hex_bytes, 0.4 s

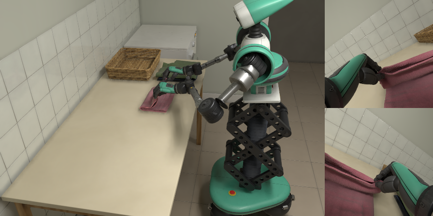R -22 946 1910, -64 76 3, -73 -62 28, 0, tips 13 42 124, 22 52 126, 2 53 127, -13 47 121, -28 49 109. L -71 944 1719, -60 76 25, 77 63 -9, 0, tips 20 -39 125, 22 -55 127, 2 -49 126, -13 -47 122, -28 -49 109. Base. Camera 1046, -2 52 86, 100 4 0

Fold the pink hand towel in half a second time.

7BC61882068A7E781AFFF8008008008008008008008008008008008008008008007E59CB82E96681A810FFF800800800800800800800800800800800800800800800800800800
